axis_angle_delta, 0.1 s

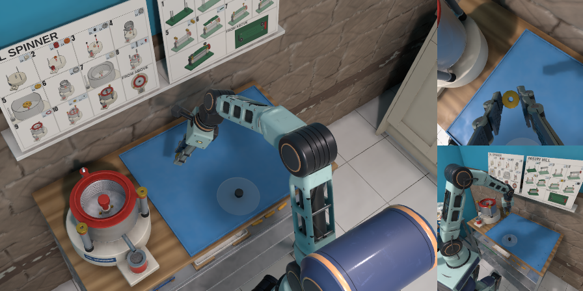R 552 -108 191, 30 21 -93, 59 -81 1, 29. Base. Camera -3 526 1445, 32 -48 -82, -78 -62 6

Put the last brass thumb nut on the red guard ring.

position: 3.0 4.4 1.6; rotation: 0.05 -0.06 1.00 6.5; gripper: 0.0
base: 0.0 0.0 0.0
